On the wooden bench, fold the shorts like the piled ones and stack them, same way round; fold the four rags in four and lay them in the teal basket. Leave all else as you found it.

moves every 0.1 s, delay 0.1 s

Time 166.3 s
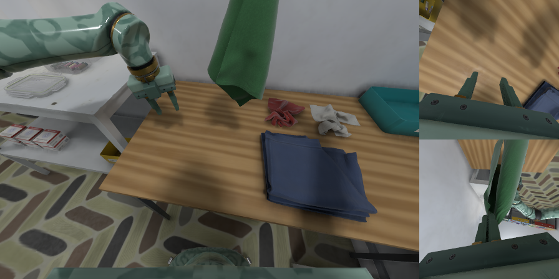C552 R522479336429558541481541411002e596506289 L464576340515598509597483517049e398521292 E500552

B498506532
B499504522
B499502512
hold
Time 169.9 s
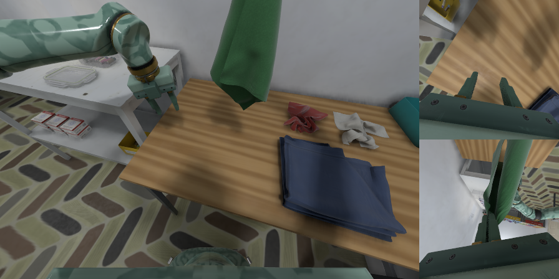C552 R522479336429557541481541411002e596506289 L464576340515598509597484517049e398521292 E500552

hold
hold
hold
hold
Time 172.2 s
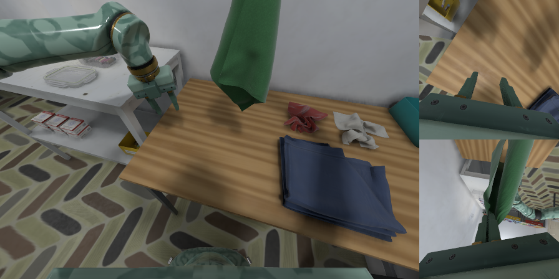C552 R522479336429557541481541411002e596506289 L464576340516598508597483518049e398521292 E500552

L506488498489493491500
L507487498488492490500
L506488497489492490500
L506487497489492490500
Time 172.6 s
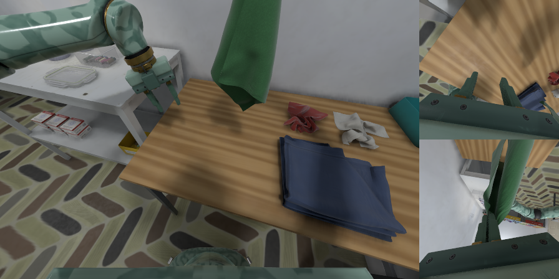C552 R522479336429557541481541411002e596506289 L467571339528596496591474531049e398523293 E500552

L507487498489492490497
L507487498488492490500
L507487498489492490500
L506488497489492490500
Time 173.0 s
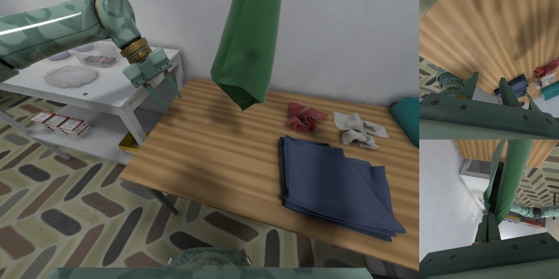C552 R522479336429557541481541411002e596506289 L470566339544589484582468547046e398525294 E500552

L506488497489492490500
L507487498489492490500
L507487498488492490500
L507487497488492490500
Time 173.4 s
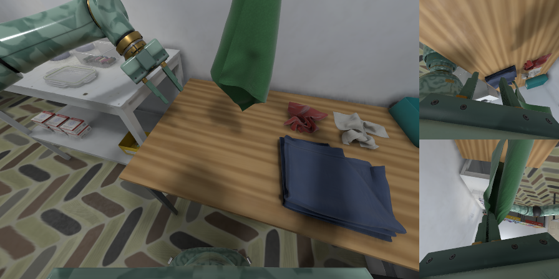C552 R522479336429557541481541411002e596506289 L473560338560576476569466564046e397530294 E500552

L507487497489492490500
L506487498489492490500
L506487498489492490497
L507488498489492490500
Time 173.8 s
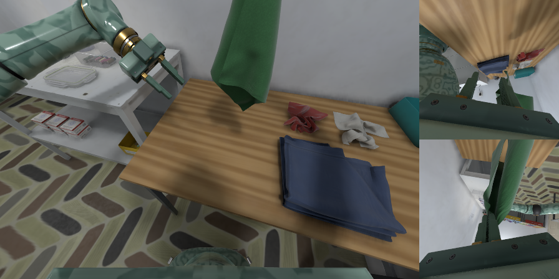C552 R522479336429557541481541411002e596506289 L476555337572563472557468576046e396533293 E500552

L507487497488492489500
L507487497489492489500
L507487497489491490500
L507487498489492490500
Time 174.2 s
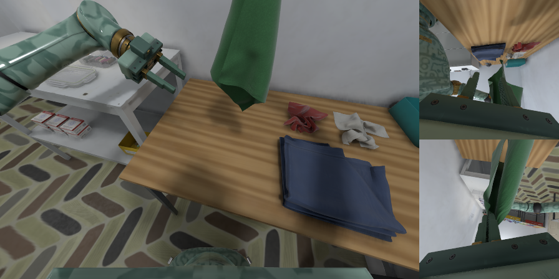C552 R522479336429557541481541411002e596506289 L479549336584546472543475587043e394538292 E500552

L506487498489492490500
L506487498488492490500
L507487497488492489500
L507487497489492489500
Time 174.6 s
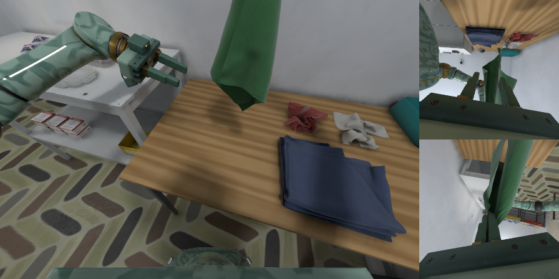C552 R522479336429557541481541411002e596506289 L481544336593529477528485595043e391543290 E500552

L506487497489492490497
L505489498491494492500
L504493499494496494500
L502496499497497497500
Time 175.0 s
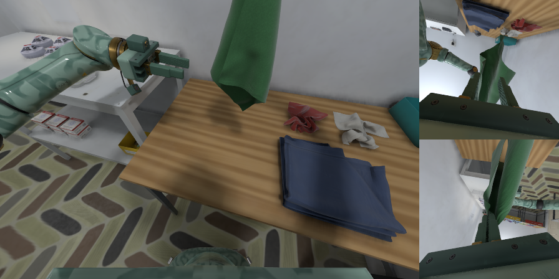C552 R522479336429557541481541411002e596506289 L484539335598511485516499599040e388549287 E500552

hold
hold
hold
hold
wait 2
